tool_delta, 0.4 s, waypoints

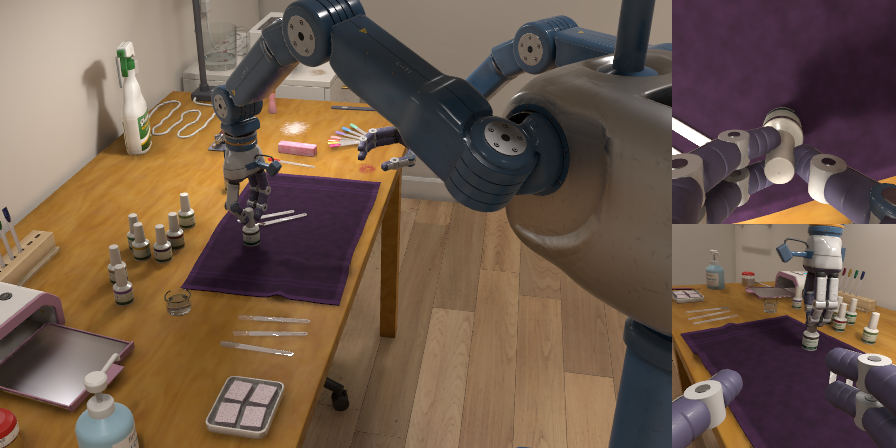R 73 678 1498, -75 16 -64, -66 -14 74, 52, tips 0 -35 146, 12 34 147, -12 34 147. L -180 732 1360, 2 100 3, -56 4 -83, 5, tips 0 12 145, 12 -10 146, -12 -10 146. Camera 801, -1 49 87, 100 1 0

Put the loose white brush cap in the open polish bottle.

R498510562483516516501t500500500i500500500m500500500 L498500506499503569495t500474486i500525486m500524487
